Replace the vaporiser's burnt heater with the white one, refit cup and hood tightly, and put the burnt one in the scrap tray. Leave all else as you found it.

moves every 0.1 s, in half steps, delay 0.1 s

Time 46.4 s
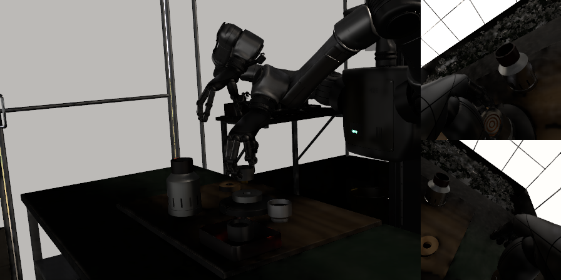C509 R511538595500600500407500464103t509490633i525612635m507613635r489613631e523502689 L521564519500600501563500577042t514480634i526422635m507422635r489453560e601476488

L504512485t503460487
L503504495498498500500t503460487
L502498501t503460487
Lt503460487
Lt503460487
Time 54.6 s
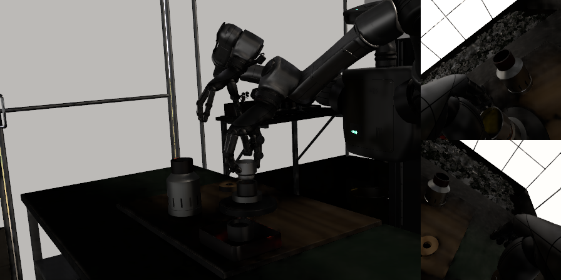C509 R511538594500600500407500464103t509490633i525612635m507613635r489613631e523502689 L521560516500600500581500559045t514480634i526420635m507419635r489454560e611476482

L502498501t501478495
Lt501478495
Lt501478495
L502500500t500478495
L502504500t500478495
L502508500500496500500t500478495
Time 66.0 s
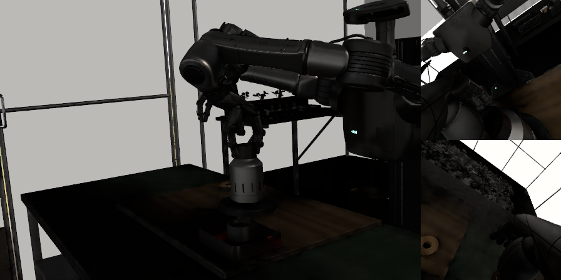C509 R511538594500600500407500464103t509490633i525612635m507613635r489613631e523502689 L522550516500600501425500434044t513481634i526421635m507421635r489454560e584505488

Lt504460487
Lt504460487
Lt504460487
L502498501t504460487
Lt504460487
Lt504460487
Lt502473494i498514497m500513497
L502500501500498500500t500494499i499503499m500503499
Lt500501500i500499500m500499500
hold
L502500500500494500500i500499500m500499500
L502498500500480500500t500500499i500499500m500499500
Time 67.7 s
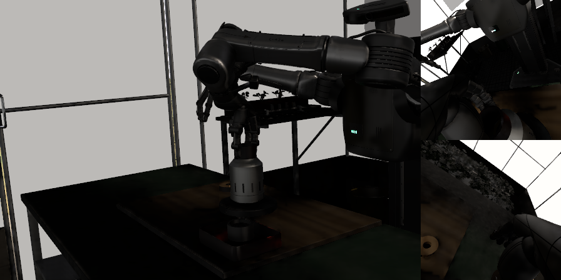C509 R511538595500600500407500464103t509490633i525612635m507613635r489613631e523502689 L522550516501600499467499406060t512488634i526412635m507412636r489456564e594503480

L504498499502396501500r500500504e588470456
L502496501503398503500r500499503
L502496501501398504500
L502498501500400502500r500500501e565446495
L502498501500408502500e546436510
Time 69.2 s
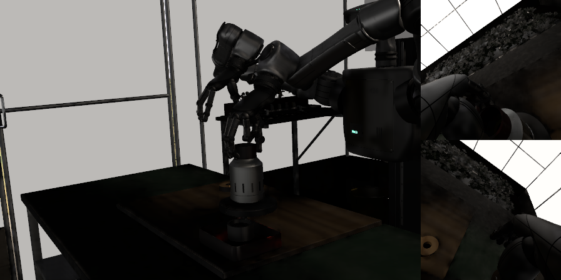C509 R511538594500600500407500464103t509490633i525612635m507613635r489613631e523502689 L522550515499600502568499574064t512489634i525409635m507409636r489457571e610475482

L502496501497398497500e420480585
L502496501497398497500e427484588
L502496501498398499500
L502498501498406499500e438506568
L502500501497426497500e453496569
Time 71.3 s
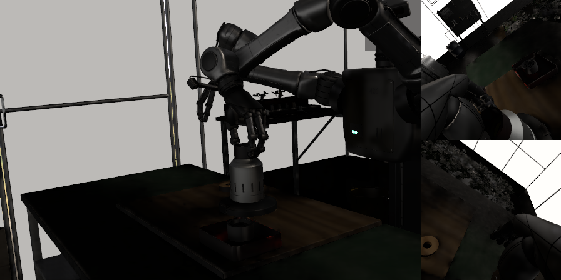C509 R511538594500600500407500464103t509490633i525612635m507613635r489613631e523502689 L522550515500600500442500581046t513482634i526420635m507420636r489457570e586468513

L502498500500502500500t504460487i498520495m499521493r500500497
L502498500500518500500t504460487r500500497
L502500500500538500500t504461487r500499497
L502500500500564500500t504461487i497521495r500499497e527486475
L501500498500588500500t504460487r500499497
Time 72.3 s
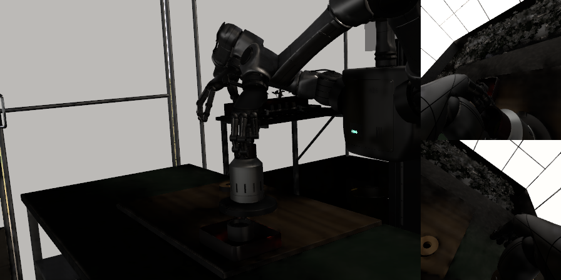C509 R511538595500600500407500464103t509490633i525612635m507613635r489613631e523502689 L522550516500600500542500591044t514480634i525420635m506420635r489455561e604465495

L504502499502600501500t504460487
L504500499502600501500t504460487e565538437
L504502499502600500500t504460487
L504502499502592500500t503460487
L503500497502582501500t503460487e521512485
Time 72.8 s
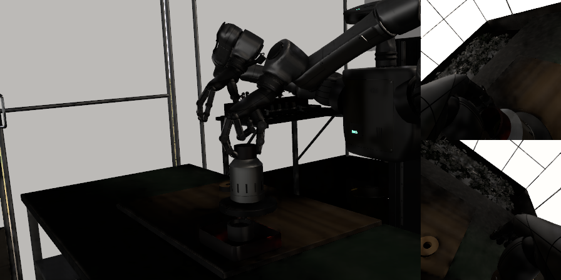C509 R511538594500600500407500464103t509490633i525612635m507613635r489613631e523502689 L522551516501600499598499517044t514480634i525420635m506420635r489454560e622473478

L501502498502578500500t503460487e505516488
L501502498502576500500t503460487e489554472
L501502498502576500500t503460487e478586460
L501502498502582500500t503460487e462588470
L501502498501592498500t503460487
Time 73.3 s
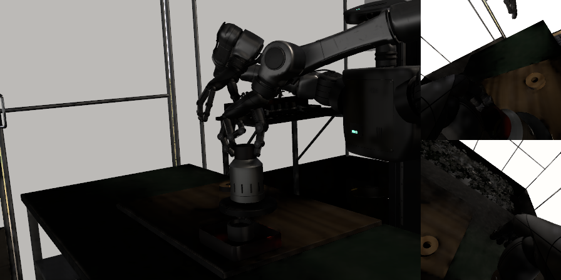C509 R512538595500600500407500464103t509490633i525612635m507613635r489613631e523502689 L522551516500600499583500445044t514480634i526420635m506420635r489454560e623484471

L501502498501598498500t503461487
L501502498501602498500t503461487
L502500500501602498500t503461487e404544538
L502500500501600498500t503461487
L502502500500602498500t503461487e402526561
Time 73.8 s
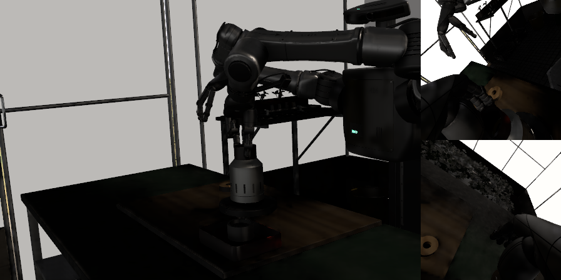C509 R511538595500600500407500464103t509490633i525612635m507613635r489613631e523502689 L522551515499600500506500400044t514479634i526419635m506420636r489454560e605500473

L502502500499602496500t503461487e406510572
L502500500499586496500t503461487
L502500500498566499500t502461487
L502500500498542499500t502461487
Lt502461487
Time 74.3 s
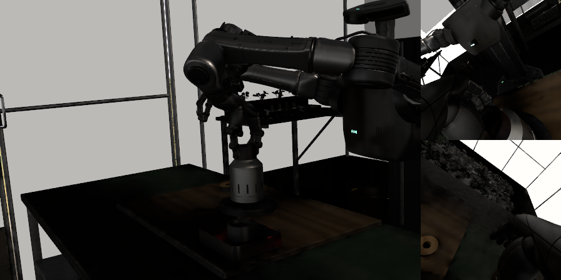C509 R511538595500600500407500464103t509490633i525612635m507613635r489613631e522502689 L522551515499600500430500429044t514479634i526419635m506420636r489454560e586504487

Lt502461487
Lt502461487
L502498500500500500500t502461487
Lt502461487
Lt502461487
Lt502461487
Lt502461487
Lt500478495i499512498m500512497
L502500500500498500500t500498500i500501500m500501500
L502500500500496498500t500501500i500499500m500499500
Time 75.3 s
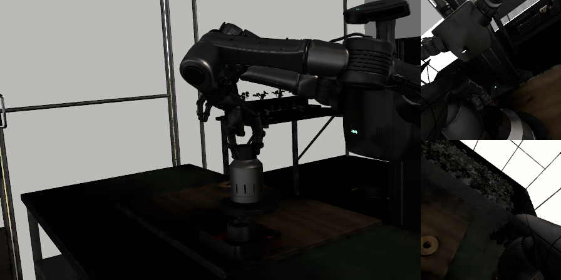C509 R511538595500600500407500464103t509490633i525612635m507613635r489613631e523502689 L522551515499600500424500434044t514480634i526419635m506420636r489454560e584504488

hold
L502500500500492500500t500500499i499500500
L502500501500478500500t500501500i499500500m500500499
L504498501500454500500t499504500i500496500m500497500
L504498501500424500500t499508500i500492500m500492500r500502505e549490457
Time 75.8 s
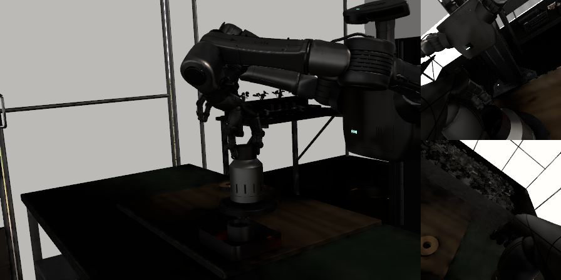C509 R511538595500600500407500464103t509490633i525612635m507613635r489613631e523502689 L522551515500600500431500428049t513482634i525417636m506417636r489454560e586504487

L504496499500404502500t499508500i500491500m500491500r500501506
L504496499500396502500t499505500i500495500m500495500r500501507e583480443
L504498501502394501500t500501500i500499499r500501506
L502496501502394501500i500501500r500501505e589466460
L502496501502398501500i500501500r500501503
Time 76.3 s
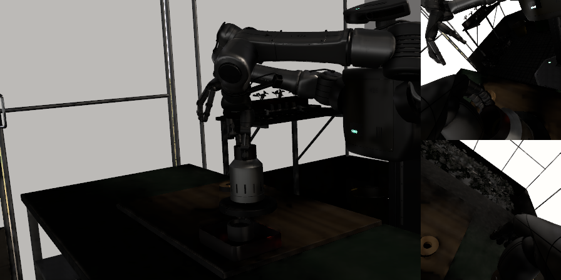C509 R512538594500600500407500464103t509490633i525612635m507613635r489613631e523502689 L522551515501600498510498401065t512490634i525408635m506409636r489456568e605499473

L502496501501402504500e571450487
L502498501501406504500
L503498503500412502500e538438513
L503498503500418502500
L503496505500420502500
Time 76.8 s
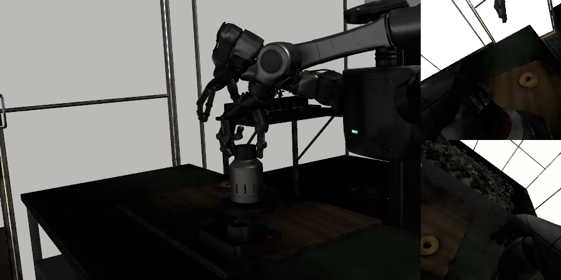C509 R512538594500600500407500464103t509490633i525612635m507613635r489613631e523502689 L522551515501600499585499448064t512489634i525409635m506409636r489456571e623484471

L503498503500418502500e495468520
L502498501499416502500
L501498504499408502500e460478530
L500500502498400500500
L500498502498396500500e426468559
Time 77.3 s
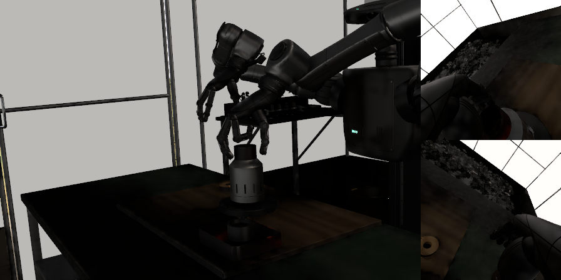C509 R512538594500600500407500464103t509490633i525612635m507613635r489613631e522502689 L522551515500600501597499525064t512489634i525409635m506409636r489456571e621476476

L500496502498394500500
L500496502498396499500e415472580
L500498502498396499500
L502498501497396497500
L502498501497400497500e426498578
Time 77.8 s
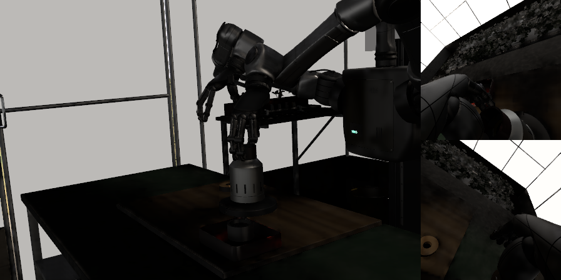C509 R511538595500600500407500464103t509490633i525612635m507613635r489613631e523502689 L522551515499600501532499595064t512489634i525409635m506409636r489456571e602468494

L503498503498420499500
L503496503498444499500
L504498501500470498500
hold
hold
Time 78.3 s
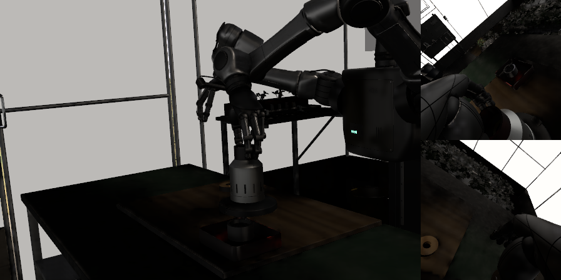C509 R511538595500600500407500464103t509490633i525612635m507613635r489613631e523502689 L522551516499600500469500595064t512489634i525409635m506409636r489456571e590468507

hold
L502498500498502499500t500497500i500502500m501503499
L502498500498504499500t501494500i500505500m501506499
Lt501491501i500509500m500509500
Lt502490500i500510500m500510500
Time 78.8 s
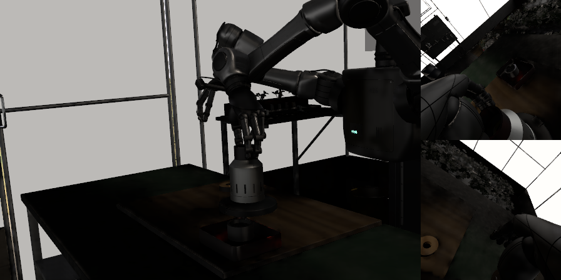C509 R511538595500600500407500464103t509490633i525612635m507613635r489613631e523502689 L522551516501600499470501595059t512487634i525411635m507412635r489456571e590468507

Lt502490500i500511500m500511500
Lt500502500i500511500m500504500
Lt501487498i499506499m500506498r500500499
Lt502471493i498512497m499512496r500500497
Lt504458487i498517495m499517494
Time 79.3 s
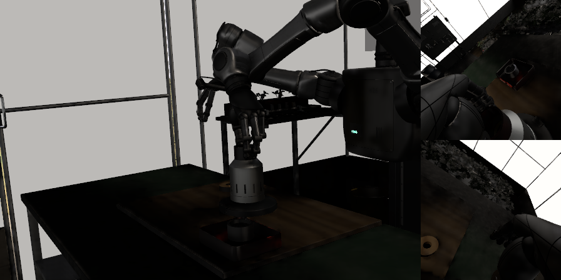C509 R511538594500600500407500464103t509490633i525612635m507613635r489613631e523502689 L522551515501600499470501595046t513483634i526421636m507420636r489456571e590468507

L502498501500504502500t504460487m499517494r500500497
L502500500502522501500t504459486i498521494m500520493r500500497
L502500500502546500500t504460487i498522494r500500497
L501500498500574500500t504460487r500499497
L501500498500594500500t504460487r500499497e557502437
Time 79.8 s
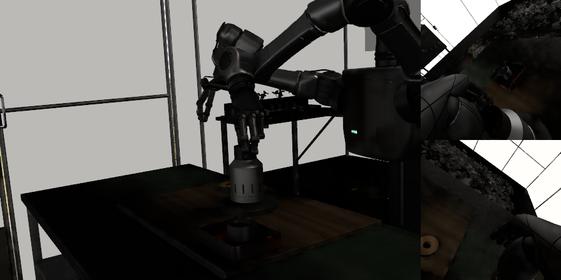C509 R511538595500600500407500464103t509490633i525612635m507613635r489613631e523502689 L522551516500600500487500599044t514480634i526420635m507421635r489456566e593468504

L502500500502604500500t504459486r500499497
L502502500502606500500t504459486r500499497e574520422
L502502500502606501500t504460486
L502500501502604501500t504459486r500499498
L502500501502604500500t504460486r500499499e568534440
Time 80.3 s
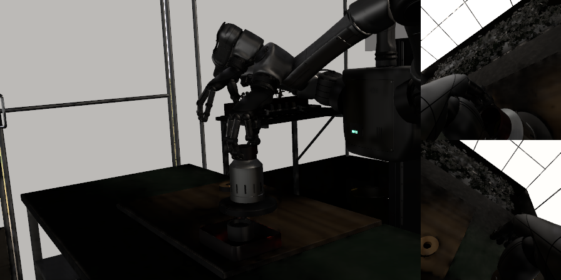C509 R512538594500600500407500464103t509490633i525612635m507613635r489613631e523502689 L522551515501600499574500567043t514480634i526420635m507421635r489455561e611471484

L504502501502604500500t504460487
L504502501502596500500t504460487
L504500499504586499500t504460487
L502502500504580499500t504460487
L502502500502576500500t504460487e484552477
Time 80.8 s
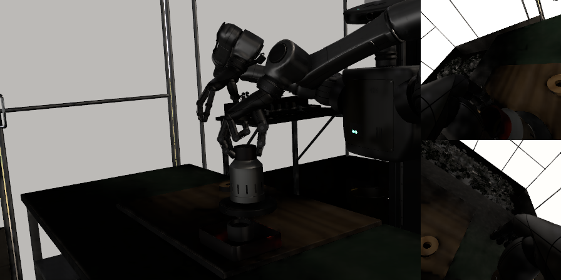C509 R511538594500600500407500464103t509490633i525612635m507613635r489613631e523502689 L522551515500600499598500480043t514480634i526420635m507420635r489454560e625478473

L502502501501578498500t504460486e472584468
L502502500501586498500t504460487
L504502499501598498500t504460487
L504500501500604498500t504460487
L502500501499606496500t504460487
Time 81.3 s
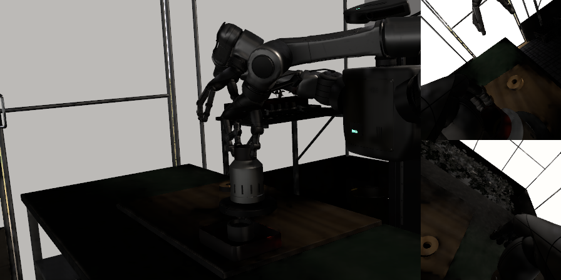C509 R511538595500600500407500464103t509490633i525612635m507613635r489613631e523502689 L522551515499600499553500415043t514480634i527420635m507420635r489454560e616495469

L504500501501592496500t504460487
L504500499501574498500t504460487e425522541
L504500499498558499500t504460487
L504500499498550499500t504460487
L504500499498542499500t504460487
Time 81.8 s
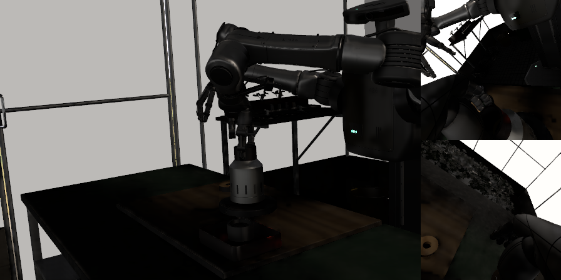C509 R511538595500600500407500464103t509490633i525612635m507613635r489613631e523502689 L522551516499600500477500403043t514480634i526420635m507420635r489454560e598503477

L504500499498536499500t504460487e462498532
L504500499498532499500t504460487
L504500499498530499500t504460487
L504500499500526498500t504460486
L504500499500524500500t504460487
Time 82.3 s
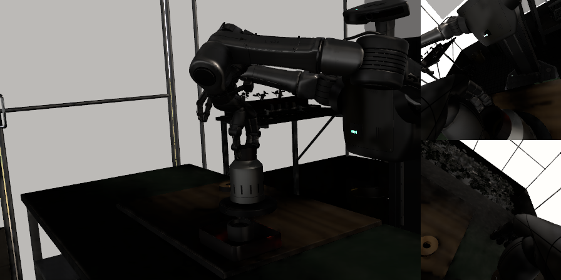C509 R511538595500600500407500464103t509490633i525612635m507613635r489613631e523502689 L522551516500600500447500416043t514479634i525419635m506421635r489454560e590504483

L504500499498518500500t504460487
Lt504461487i498524494
Lt504461487
Lt504461487
L502498500500500500500t504461487
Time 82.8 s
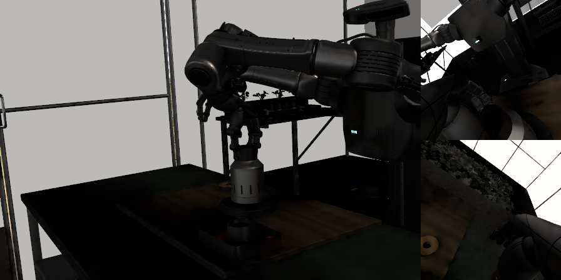C509 R511538595500600500407500464103t509490633i525612635m507613635r489613631e523502689 L522552516500600500439500421043t514479634i524419635m506422635r489454560e588505485

Lt503461487
Lt503461487
Lt503461487i499524494
Lt503461487
L504500499t501479496i500512498m501510497
Lt500501500i499500500m500501500
L504500499498506500500i500499500m500499500
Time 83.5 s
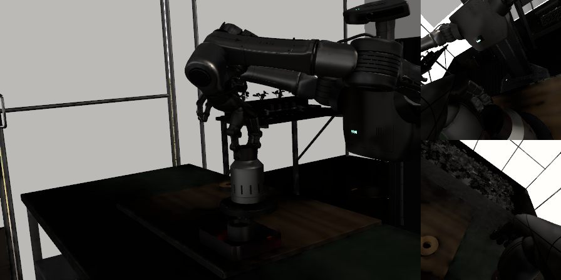C509 R511538595500600500407500464103t509490633i525612635m507613635r489613631e523502689 L522552516500600500440500420043t514479634i525419635m506421635r489454560e588505485

Li500499500
L504488499t500500499m500499500
L504468499500504500500i500499500
L508444492500500500500t499504500i500496500m500496500
L516428482500492500500t499507500i500492499m501492499r500502505
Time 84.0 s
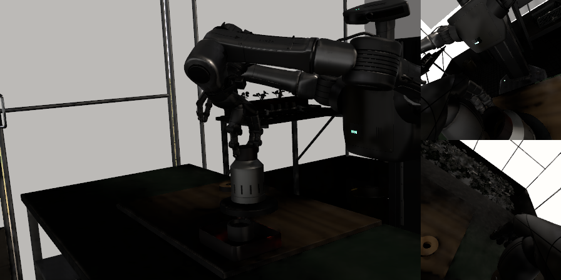C509 R511538594500600500407500464103t509490633i525612635m507613635r489613631e523502689 L522549515500600500437500422049t513482633i524416636m505418636r489454560e587504485

L530430462500482500500t499509500i501489499m502489499r500501506e533466484
L547442441500472500500t499509500i501489500m501489500r500501506e555470464
L557454429500466500500t498509500i501490500m501490500r500501506e571478454
L556464427500464500500t498509500i500491500m500492500r500501505e572486456
L554470427500464500500i500495500e571490460
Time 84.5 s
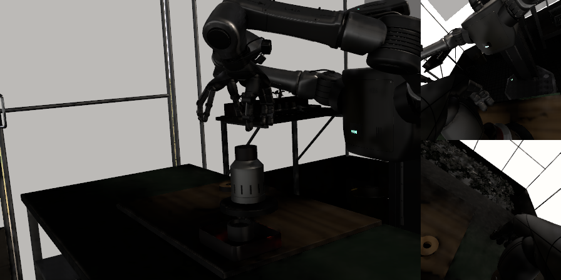C509 R511538594500600500407500464103t509490633i525612635m507613635r489613631e523502689 L531532503500600500454500411075t511493634i525401635m507404635r489456568e600495478

L555476429500466500500i500499500e570494465
L547486439500470500500i500502500e559496473
L535502457500478500500
L521510476500488500500
L508506492
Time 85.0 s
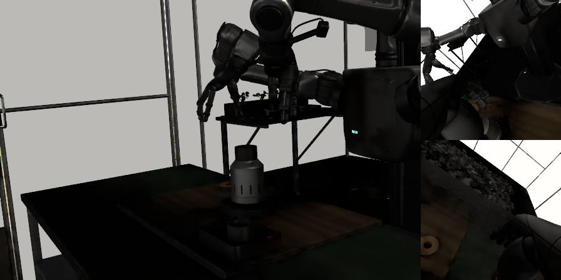C509 R512538594500600500407500464103t509490633i525612635m507613635r489613631e523502689 L544528485500600500482500402085t510500633i525398635m507399635r489456571e619493468

hold
hold
L503498503
hold
hold
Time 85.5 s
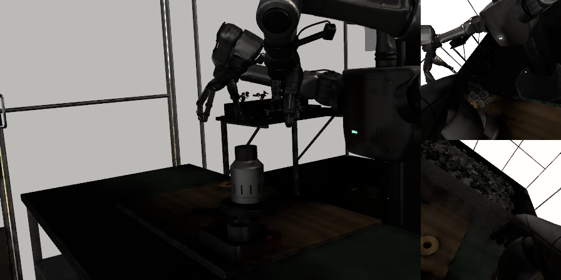C509 R511538594500600500407500464103t509490633i525612635m507613635r489613631e523502689 L545529484500600500484500401085t510500633i525398635m507399635r489456571e621494467

hold
hold
hold
hold
hold
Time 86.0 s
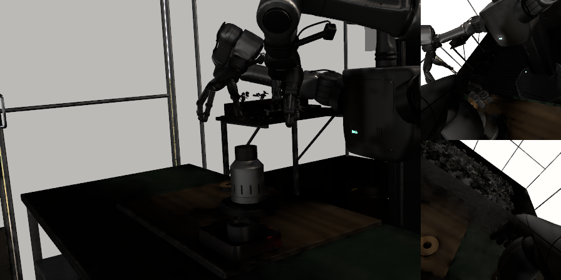C509 R511538594500600500407500464103t509490633i525612635m507613635r489613631e523502689 L545529484500600500484500401085t510500633i525398635m507399635r489456571e621494467

hold
hold
hold
hold
hold
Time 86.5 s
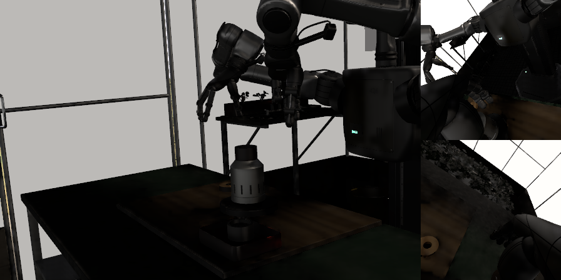C509 R511538594500600500407500464103t509490633i525612635m507613635r489613631e523502689 L545529484500600500484500401085t510500633i525398635m507399635r489456571e621494467

done
